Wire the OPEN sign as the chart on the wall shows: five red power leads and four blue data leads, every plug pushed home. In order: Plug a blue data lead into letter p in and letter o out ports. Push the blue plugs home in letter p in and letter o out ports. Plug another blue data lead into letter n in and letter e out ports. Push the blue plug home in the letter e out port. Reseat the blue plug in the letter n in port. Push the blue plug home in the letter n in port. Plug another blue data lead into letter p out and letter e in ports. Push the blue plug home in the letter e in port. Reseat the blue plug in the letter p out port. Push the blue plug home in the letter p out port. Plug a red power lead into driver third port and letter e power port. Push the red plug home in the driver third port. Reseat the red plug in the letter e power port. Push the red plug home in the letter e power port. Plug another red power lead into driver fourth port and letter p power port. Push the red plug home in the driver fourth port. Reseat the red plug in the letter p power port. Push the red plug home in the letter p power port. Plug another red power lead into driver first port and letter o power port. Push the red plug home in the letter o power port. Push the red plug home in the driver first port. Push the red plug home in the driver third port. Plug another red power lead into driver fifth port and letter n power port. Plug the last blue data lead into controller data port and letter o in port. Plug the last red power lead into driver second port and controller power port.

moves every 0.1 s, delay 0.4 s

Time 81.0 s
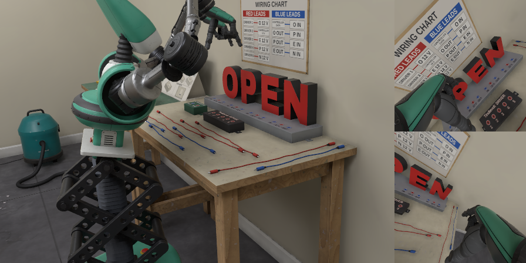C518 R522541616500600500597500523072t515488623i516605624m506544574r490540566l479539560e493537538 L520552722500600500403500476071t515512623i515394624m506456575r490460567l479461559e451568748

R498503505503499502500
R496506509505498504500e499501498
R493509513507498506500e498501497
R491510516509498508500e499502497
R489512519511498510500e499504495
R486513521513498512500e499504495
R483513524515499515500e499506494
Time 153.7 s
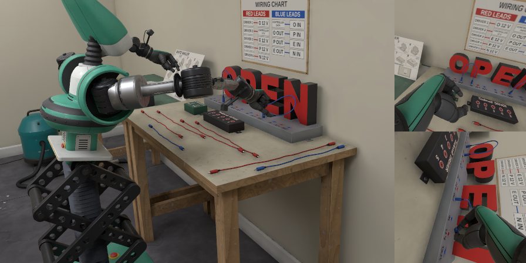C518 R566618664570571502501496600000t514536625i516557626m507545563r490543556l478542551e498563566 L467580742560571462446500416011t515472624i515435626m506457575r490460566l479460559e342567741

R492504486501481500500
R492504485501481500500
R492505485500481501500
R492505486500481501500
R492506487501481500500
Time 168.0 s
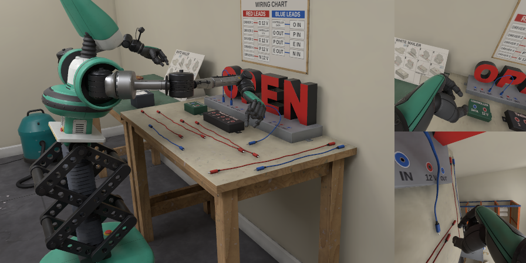C518 R548624644461576448574493433012t515528625i515566625m506544574r490540566l478540559e481578634 L450580792560571462446500416011t515472624i515435626m506457575r490460566l479460559e324567791

hold
hold
hold
R500499501
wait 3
R501512500498500504500t500503499i500498499
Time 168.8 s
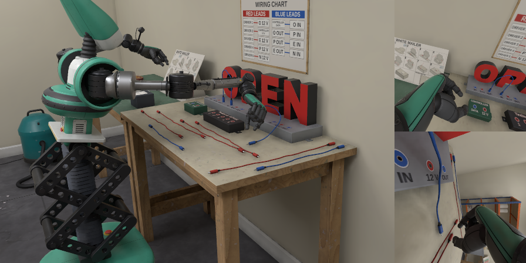C518 R548626644460576449572492431012t515528625i515566625m506544574r490540566l478540559e481579635 L450580792560571462446500416011t515472624i515435626m506457575r490460566l479460559e324567791

R503525499497499507500t501508498i501493498m500500499r500500498l501500499
R502528500497499506500t500502500i500498500m500499500r500500499l501499500
R501523500498500504500t501505499i501495499m500500499r500500499l501500499
R500517500t501509498i501492498m500500497r500500497l500500498e485511534
R498512500t500497501i500502501m500500501r500500501l500500501e489508522
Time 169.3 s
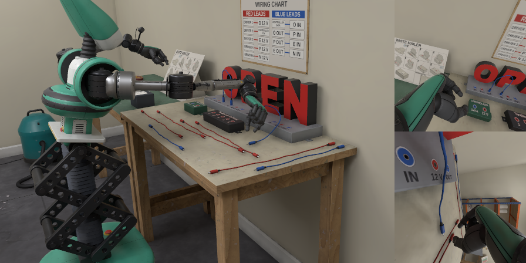C518 R548629644457574448572494431010t515530624i515564625m506544574r490540566l478540559e481580639 L449580791560571462446500416011t515472624i515435626m506457575r490460566l479460559e324567791

R499509499t499494501e495505507
R499507500500499500500i499507502m500500502r500500502e502502494
Ri499503500e503502491
Ri499500500
hold
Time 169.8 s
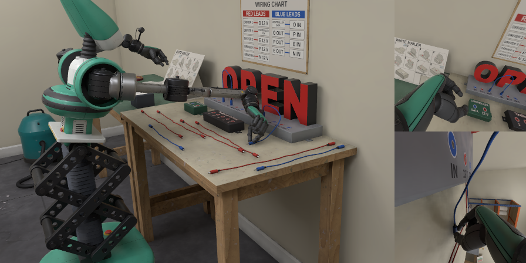C518 R548639644454571446573496432005t515533624i515563625m506543574r490540565l479539559e474587657 L449580792560571462446500416011t515472624i515435626m506457575r490460566l479460559e324567791

Ri500499500
Rt501499501
hold
Rt502499501
hold
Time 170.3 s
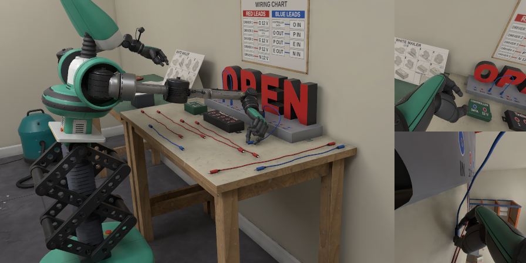C518 R548640644454570446573496432009t514530624i515564626m506543574r490540566l479539559e475588655 L450580792560571462446500416011t515472624i515435626m506457575r490460566l479460559e324567791

hold
hold
R500501499t502502500i500498500
Rt501506500i501495500
hold
Rt501506500i501495500e502500495
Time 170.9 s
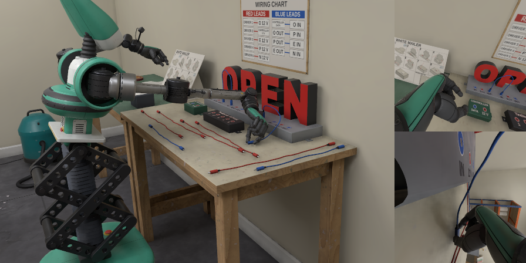C518 R548640644454570446573496432008t514531625i515564625m506543574r490540566l479539559e475588655 L450580792560571462446500416011t515472624i515435626m506457575r490460566l479460559e324567791

Rt501503499i500499499
R500501499t502507498i501493498m500500499r500500499l500500499
Rt503512496i502489496m500500497r500500497l500500497
Rt503515495i502487496l501500497
Rt503515495i502487495m500500497r500500497
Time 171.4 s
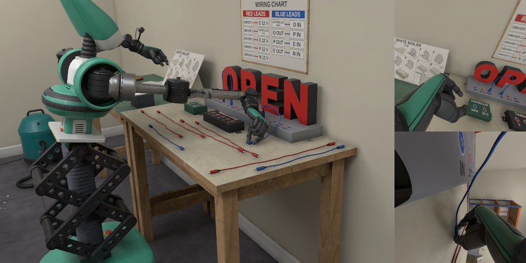C518 R548640644454570446573496432003t513534625i516560626m506543574r490540566l479539559e475588654 L449580792560571462446500416011t515472624i515435626m506457575r490460566l479460559e324567791

Ri502486495m500500497r500500497l501501498
R500499501501500500500m500500497l501500498
R502491502504500498500m500500497r500500497l500500498
R503481502507500495500t503511497i501491497m500500497r500500497l500500498
R502473502510499492500t503509497i501493498m500500497l500500498
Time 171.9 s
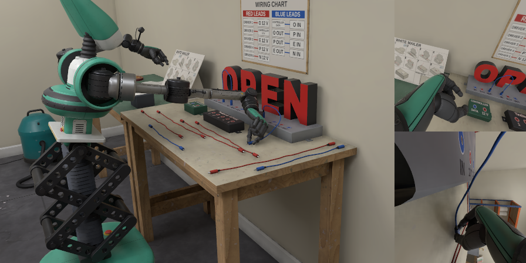C518 R548640644454570446573496432000t514536624i516559625m507544571r490540563l479539557e476588653 L450580792560571462446500416011t515472624i515435626m506457575r490460566l479460559e324567791

R502470504514498490500t503510497i501492498m500500497r500501498l500501498
R503470505515498489500t502512496i501490497m500500497r500501498
R504473506516498489500t502513496i502488496l500501499
R505477506516498490500t502514495i502487495m500501498r500501499l500501499
R505480506515498490500e498491473
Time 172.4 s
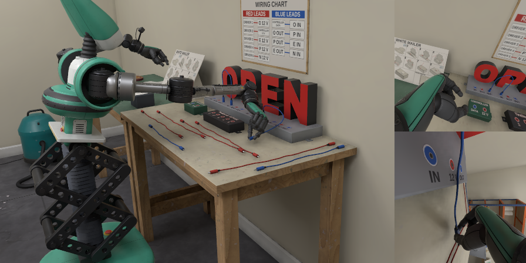C518 R549634645460578452574497433000t514535624i516558625m507544567r490540559l479540553e480583637 L450580792560571462446500416011t515472624i515435626m506457575r490460566l479460559e324567791

R505482506515499490500t502512496i501490496r500501499l500501499e497492475
R505483506515499489500t502508498i501494498r499501499
R506485507516498489500t502506498i501496498r499501499
R506486507516498489500m500500501r500501500l500500501
R506488507515498490500t502507498i501494498r500501501
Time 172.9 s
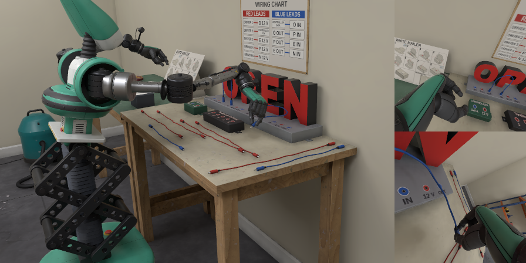C518 R552621649480595476577500436000t514536624i516558625m507545563r490541557l478541551e481577618 L450580792560571462446500416011t515472624i515435626m506457575r490460566l479460559e324567791

R507489508515498490500m500500502l501499501
R507490508515498489500r500500501
R508491508515498489500
R508492509515497489500i501494499l500500501
R508493510516497489500t501506498
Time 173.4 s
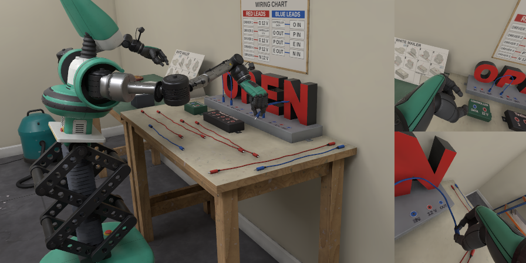C518 R556613654500600503579502438002t515535624i516559625m507545564r490542557l478542552e478577606 L450580792560571462446500416011t515472624i515435626m506457575r490460566l479460559e324567791

R508495510516498489500t501508498i501493498
R509496511515498489500t500506499e493502487
R510499512515498489500t500504499i500497499m500500499r500500499l500500499
R510502514515498489500t499496502i499504502m499499508r500498507l501498505
R508506512512498491500t500500501i500501502m499499510r500498509l501498507
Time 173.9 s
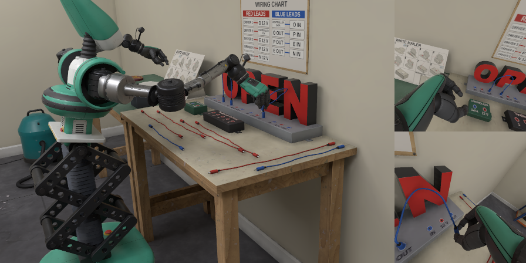C518 R561608661520593532582502443000t515536624i516558625m507545565r490542558l478541553e475579597 L450580792560571462446500416011t515472624i515435626m506457575r490460566l479460559e324567791

R507508510509499494500t500501501i500499501
R505507507506499496500t500504500i500495500m500500503r500500503
R502504504504499497500t500502499i500496499
R500502501t501508497i502490496m500500498r500500498l500500499
R500500500t501513496i502487495m500500497r500500497l500500497
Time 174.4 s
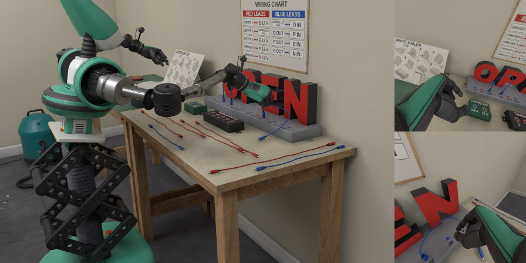C518 R567608668535576555584500446000t515539624i516556626m506543571r490540563l479539557e472582592 L450580792560571462446500416011t515472624i515435626m506457575r490460566l479460559e324567791

Rt501505499i501495499m500500497r500500497l501500497
Rt500505499m500500497r500500497
Rm500500497r500500497l500501498
Ri501495498m500500497r500501498
Rt501505498
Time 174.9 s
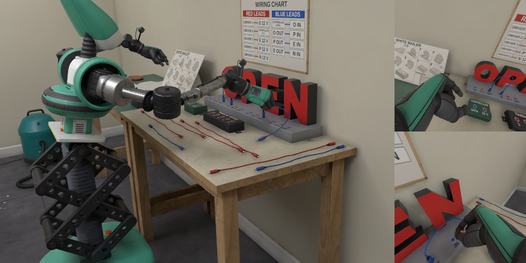C518 R568610670538571560585500447000t515542624i517552625m506544573r490540565l479539558e471584592 L450580792560571462446500416011t515472624i515435626m506457575r490460566l479460559e324567791

hold
Rt501504498
hold
R497499498t500503499i500497499 L500501500500500501500
R490496492500498500500t500498500i500502500m500500502r500500501l500500501 L503504500502498504500
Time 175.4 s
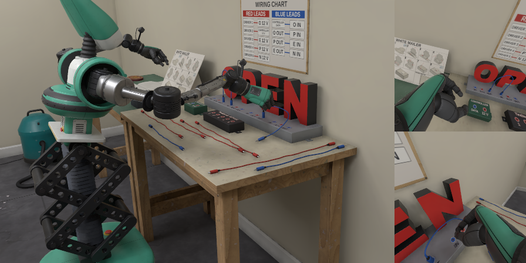C518 R568610670538571560585500447000t515542624i517553626m506544568r490541561l479540555e471584592 L450580792560571462446500416011t515472624i515435626m506457575r490460566l479460559e324567791

R482492486500497500500t500490500i499510500m500500505r500499503l501499503 L506508500503496508500
R474489480500495500500t500486500i499513500m500500506r500499505 L508512500505495512500
R468488477500493500500m500499503r500499503l500499503 L510515501506494515500
R466486475500493500500t500494500i499506500m500500502r500500502 L511516501506494516500
R466486475500493501500 L512516501506494516500
R466486475500492501500 L512517500507493516500
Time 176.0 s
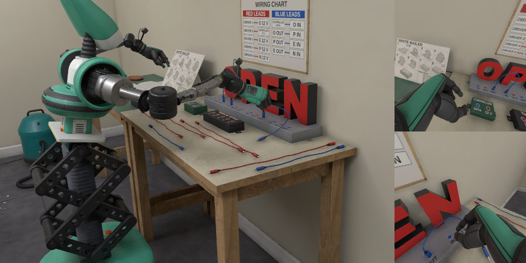C518 R561607665535571562587500450003t515534624i516560625m506544572r490540564l479539558e466581584 L452584792553579468450498413011t515472624i515435626m506457575r490460566l479460559e332570795

R466486475500492501500 L511517500507493517500
R466487475500493501500 L511517501507493517500
R466486475500493501500 L512517501507493516500
R466486475500492500500e457482481 L512518501507494516500
R466486475500492500500e455485484 L511518501506494516500
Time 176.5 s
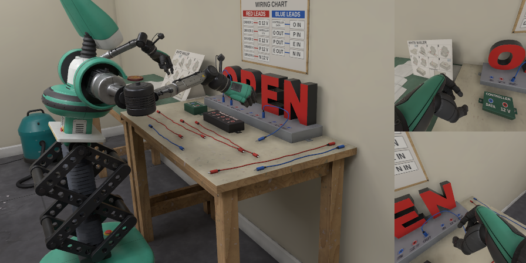C518 R544600653528570565592500461012t515528624i515566625m506544574r490540566l478539559e453574570 L456592793533593482461495408011t515472624i515435626m506457575r490460566l479460559e350577799

R465486474500492501500e453486487 L511518501506493516500
R465486475500492501500t500501500e452487490 L512517500507493516500
R466486475500492501500e454492494 L512518500507494516500e535492489
R466486475500492501500e455499496 L512519501506494516500e532484489
R466485475500492501500e456507498 L512518502506494516500e532478487
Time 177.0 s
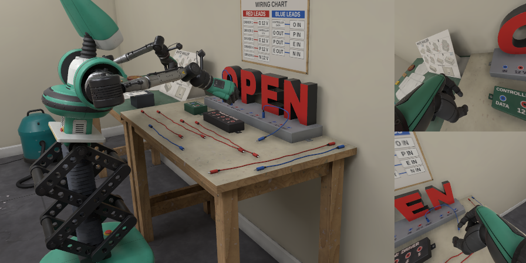C518 R525593640520571568596499473013t515528624i515566625m506544574r490540566l478539559e430564558 L461602794505600495474496403011t515472624i515435626m506457575r490460566l479460559e373580798

R466486475500493501500e458513500 L511518501507494515500e533478483
R466486475500492500500e461518502 L511518502507493515500e534482479
R468486476500492500500e467519503 L510516502506494514500e533487477
R474490481500494501500e476516504 L508514502505495511500e527493479
R482492487500496501500 L506509501504497508500e518497484
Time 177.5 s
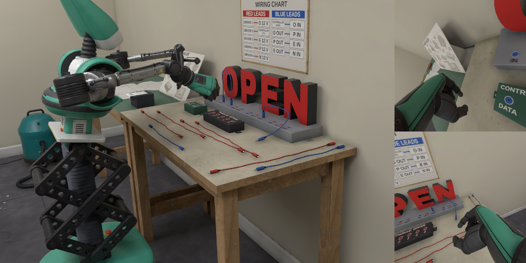C518 R506586627511571570599500485012t515528624i515566625m506544574r490540566l478539559e405561556 L467612795474596505487502401011t515472624i515435626m506457575r490460566l479460559e392574791

R489495493500497501500 L503505501502498505500e511498490
R495497496 L502502501e507497494
R498499498 L501501500
hold
hold
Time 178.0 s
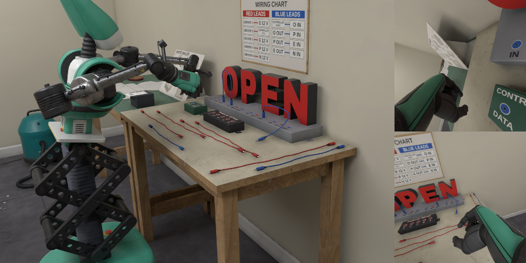C518 R491580617504571570600500495012t515528624i515566625m506544574r490540566l478539559e388570558 L471619796453587511495509401011t515472624i515435626m506457575r490460566l479460559e409568779

hold
hold
B500497500
B500492500
B500486500
B500482500
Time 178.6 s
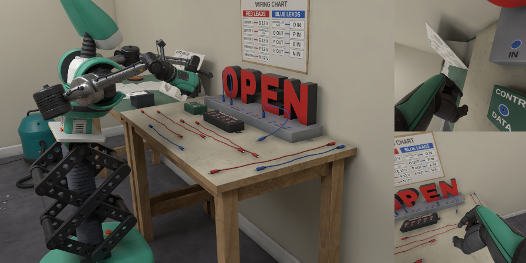C518 R491580617503571570600500496012t515528624i515566625m506544574r490540566l478539559e388570558 L471620796453587511495509401011t515472624i515435626m506457575r490460566l479460559e409567779

B500477500
B500472500
B501468500
B501464500
B500459500
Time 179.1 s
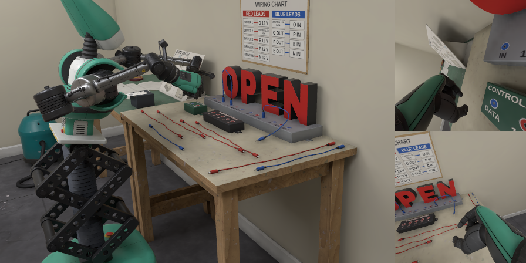C518 R494580611503571570600500496012t515528624i515566625m506544574r490540566l478539559e390570553 L474620790453587510495509401011t515472624i515435626m506457575r490460566l479460559e411567774

B500455500
B500452500
B500449500
B500446500
B501444500
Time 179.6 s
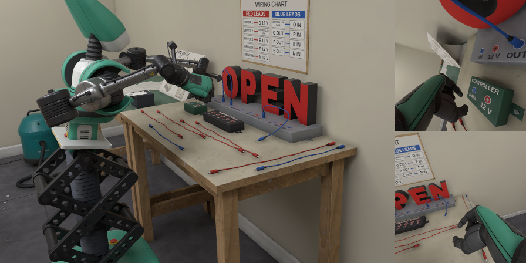C518 R503580594503571570600500496012t515528624i515566625m506544574r490540566l478539559e399570537 L483620773453587510495509401011t515472624i515435626m506457575r490460566l479460559e420567758

B501442500
B500440500
B500439500
B501438500
B501438500
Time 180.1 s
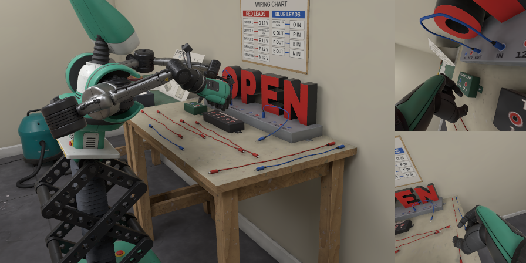C518 R516580568503571570600500496012t515528624i515566625m506544574r490540566l478539559e412570511 L497620747453587510495509401011t515472624i515435626m506457575r490460566l479460559e433567732

B500438500
B500438500
B500439500
B500440500
B501442500
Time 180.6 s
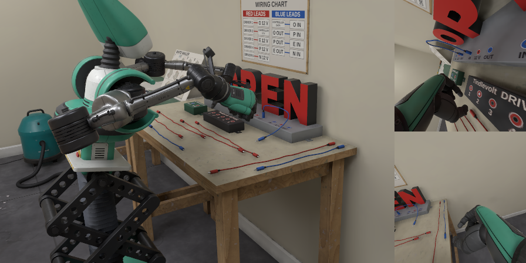C518 R532580538503571570600500496012t515528624i515566625m506544574r490540566l478539559e427570482 L512620717453587511495509401011t515472624i515435626m506457575r490460566l479460559e449567703

B501444500
B500447500
B500449500
B500453500
B500456500
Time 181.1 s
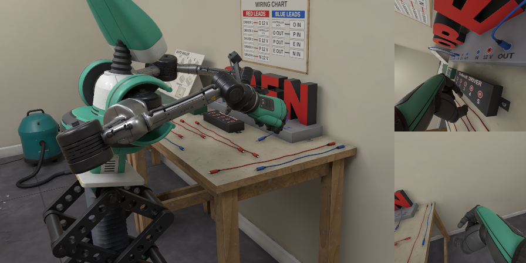C518 R547580508503571570600500496012t515528624i515566625m506544574r490540566l478539559e443570452 L527619688453587511495510401011t515472624i515435626m506457575r490460566l479460559e464567673

B501460499
B501464500
B500469500
B500473500
L498499501500500500500 B500478500
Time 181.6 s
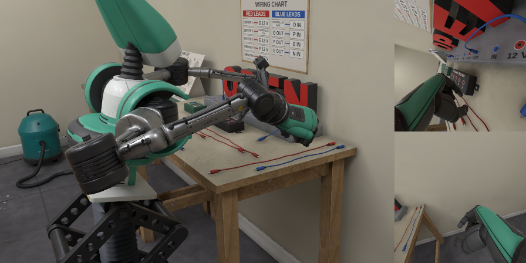C518 R559580485503571570600500496012t515528624i515566625m506544574r490540566l478539559e455570428 L539620665453587511495509401011t515472624i515435626m506457575r490460566l479460559e476567649

L499500501 B500482500
B500487500
B500493500
hold
hold
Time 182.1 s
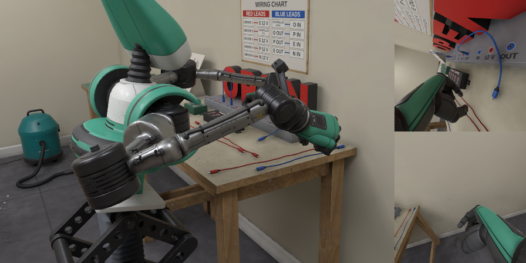C518 R566580472503571570600500496012t515528624i515566625m506544574r490540566l478539559e463570414 L546619651452587511495510401011t515472624i515435626m506457575r490460566l479460559e484567635

hold
hold
hold
hold
hold
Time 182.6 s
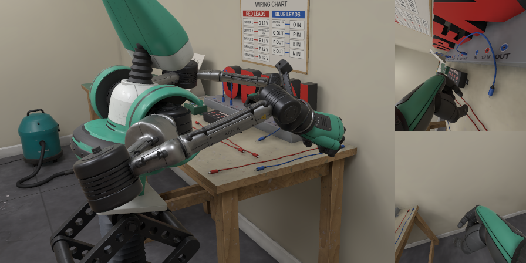C518 R567580470503571570600500496012t515528624i515566625m506544574r490540566l478539559e464570411 L547620650452587511495509401011t515472624i515435626m506457575r490460566l479460559e486567632

R501499498 L507493502e507494493
R503500495 L515489503e515490485
R504500493500499500500 L520503502
R504500494 L520521502500499500500
R503500497 L513528502
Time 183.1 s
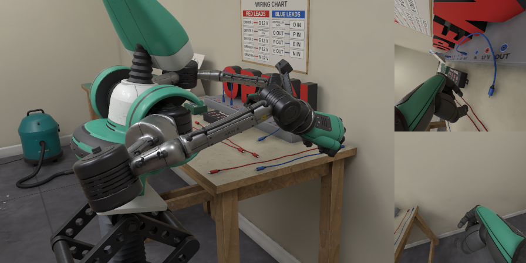C518 R567580470503571570600500495012t515528624i515566625m506544574r490540566l478539559e464570411 L548620650452587511495509401011t515472624i515435626m506457575r490460566l479460559e486567632

R501499499 L505526502
L501518501
L500509500
hold
L500501499
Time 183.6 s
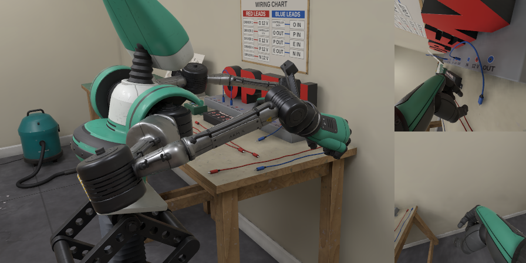C518 R569580467502571570600500496012t515528624i515566625m506544574r490540566l478539559e466570410 L556626651452587510496509400011t515472624i515435626m506457575r490460566l479460559e494570622

R500500500
hold
L500502500
L502511499501501497500
L504521498501502495500
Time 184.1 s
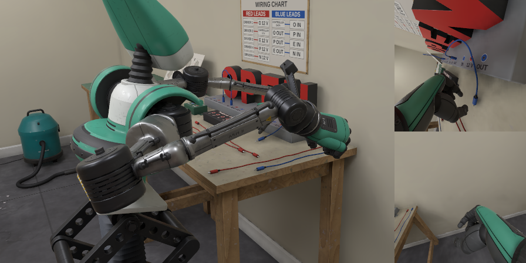C518 R569580467502571570600500496012t515528624i515566625m506544574r490540566l478539559e466570410 L557630651452587510496509401011t515472624i515435626m506457575r490460566l479460559e495573621

L503521498500502495500
L501515499500501497500
L500508500
L500504500
hold
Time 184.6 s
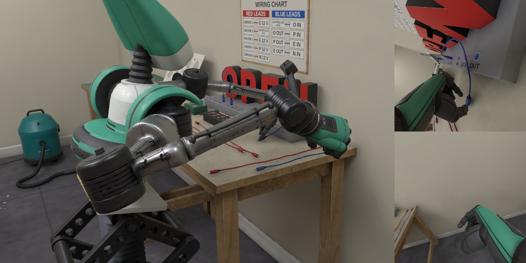C518 R569580467502571570600500496012t515528624i515566625m506544574r490540566l478539559e466570410 L558636650456589512495510401011t515472624i515435626m506457575r490460566l479460559e494575622

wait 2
Lt501496501i500506500
hold
Lt501495500i501506500
Lt501493500i501506500
L499502501t502493500i501506500
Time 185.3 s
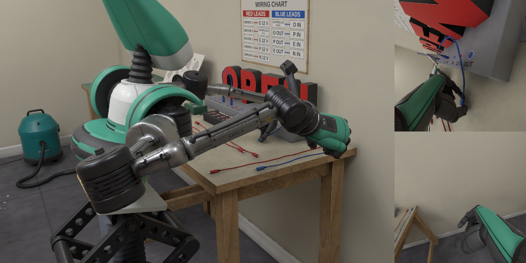C518 R569580467502571570600500496012t515528624i515566625m506544574r490540566l478539559e466570410 L558639650458590512494510401010t514471624i515435626m506457575r490460566l479460559e494577622

Lt502498500i500504500
Lt503494497i501507497m500500499r500500499
Lt503488496i502512495m500500497r500500497l500500497
Lt503484495i502514494
Lt503484495m500500497r500500497
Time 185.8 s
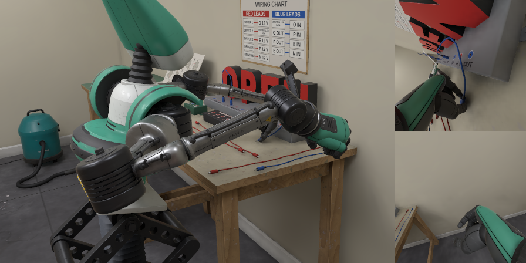C518 R569580467502571570600500496012t515528624i515566625m506544574r490540566l478539559e466570410 L558639650458590512494510401002t513467625i516442626m506457575r490460566l479460559e494577622

Li502513495m500500497r500500497l501499498
Lt504484495m500500497l501499498
Lm500500497r500500497l501499498
Lm500500497r500500497l500500498
hold
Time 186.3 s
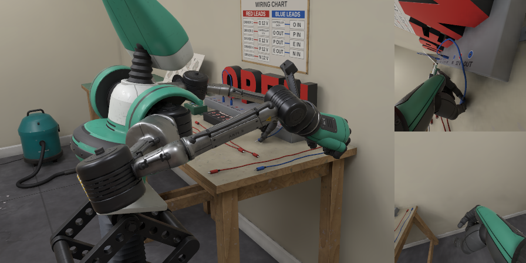C518 R569580467502571570600500496012t515528624i515566625m506544574r490540566l478539559e466570410 L558639650458590512494510401001t513466624i516445625m506457572r490460563l479460557e494577622

Lm500500497r500499497l500500498
hold
Lm500500497l500499498
hold
L499495502500501498500m500499498r500499499e496492506
L498485504500501494500
R500499501 L498474507500501490500
